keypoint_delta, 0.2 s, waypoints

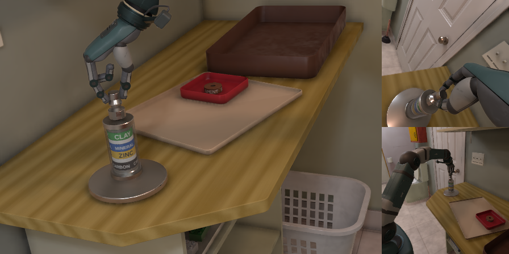R -181 376 985, 0 100 0, -99 0 -12, 7, tips 11 30 124, 19 60 126, 7 44 70. Base. Camera 565, -4 42 91, 100 10 0

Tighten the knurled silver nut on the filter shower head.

R500499500493501499508501501t509514496i499487496m500500500 B500500500
